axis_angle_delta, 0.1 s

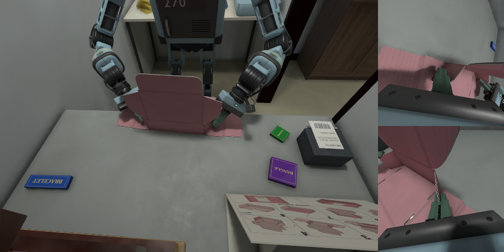R 517 -168 809, 60 57 -57, 70 -71 2, 2. L 538 139 821, 39 -54 -74, -3 -81 58, 0. Base. Camera 980 89 1390, -60 -8 -80, -8 100 -4

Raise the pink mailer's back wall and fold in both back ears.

right position: 0.0 0.2 -0.5; rotation: -0.55 0.72 0.43 1.1; gripper: 0.0
left position: -1.7 -2.2 0.1; rotation: 1.00 0.06 -0.05 9.2; gripper: 4.0
base: 0.0 0.0 0.0
